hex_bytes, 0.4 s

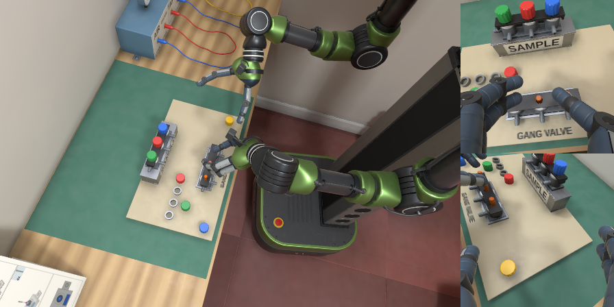R 59 784 534, -60 62 -51, -76 -22 62, 126, tips 0 -80 143, 12 79 144, -12 79 144. L 41 787 353, -70 69 18, 39 17 90, 35, tips 0 27 145, 12 -25 147, -12 -25 147. Camera 880, 10 90 42, 99 -11 0

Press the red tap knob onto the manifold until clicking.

7FF80180080080080000080080080080080080080080080089A6FE8F4A867555F2B8A800800800800800800800800800
